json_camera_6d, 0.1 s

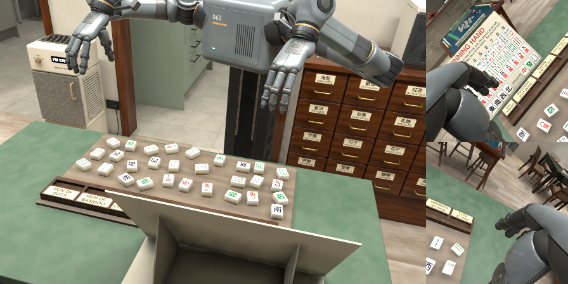R -331 -224 1029, -5 85 53, -52 43 -74, 96, tips 17 -13 122, 29 106 124, 6 107 125, -18 107 121. L 159 -111 876, -5 85 53, 52 -43 73, 96, tips 17 13 122, 29 -106 123, 6 -107 125, -18 -107 121. Base. Camera 675, 5 -84 -53
{"right": {"position": [-0.331, -0.224, 1.029], "rotation": [0.851, 0.312, -0.423, -0.523, 0.431, -0.735], "gripper": 0.096, "thumb": [0.017, -0.013, 0.122], "index": [0.029, 0.106, 0.124], "middle": [0.006, 0.107, 0.125], "ring": [-0.018, 0.107, 0.121]}, "left": {"position": [0.159, -0.111, 0.876], "rotation": [-0.850, -0.312, 0.423, 0.524, -0.431, 0.734], "gripper": 0.096, "thumb": [0.017, 0.013, 0.122], "index": [0.029, -0.106, 0.123], "middle": [0.006, -0.107, 0.125], "ring": [-0.018, -0.107, 0.121]}, "base": [0.000, 0.000, 0.000]}

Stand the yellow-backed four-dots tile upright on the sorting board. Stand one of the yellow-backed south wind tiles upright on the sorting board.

{"right": {"position": [-0.331, -0.219, 1.027], "rotation": [0.851, 0.314, -0.421, -0.523, 0.434, -0.733], "gripper": 0.096, "thumb": [0.017, -0.013, 0.122], "index": [0.029, 0.106, 0.124], "middle": [0.006, 0.107, 0.125], "ring": [-0.018, 0.107, 0.121]}, "left": {"position": [0.160, -0.107, 0.874], "rotation": [-0.850, -0.314, 0.422, 0.524, -0.434, 0.733], "gripper": 0.096, "thumb": [0.017, 0.013, 0.122], "index": [0.029, -0.106, 0.123], "middle": [0.006, -0.107, 0.125], "ring": [-0.018, -0.107, 0.121]}, "base": [0.020, 0.001, 0.081]}
